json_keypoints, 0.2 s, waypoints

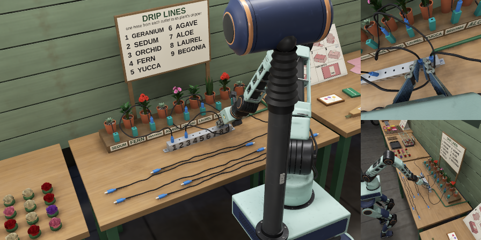R 628 -66 64, 72 6 -69, 5 -100 -3, 12. Base. Camera -688 583 984, 81 -28 -52, -37 -93 -8
{"arm": {"points": [541.7, -72.5, 147.5, 627.2, -49.7, 64.8, 628.9, -82.1, 64.0]}, "base": [0.0, 0.0, 0.000]}

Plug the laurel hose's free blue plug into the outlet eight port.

{"arm": {"points": [542.3, -72.4, 147.9, 627.7, -55.8, 64.7, 628.7, -75.8, 64.1]}}
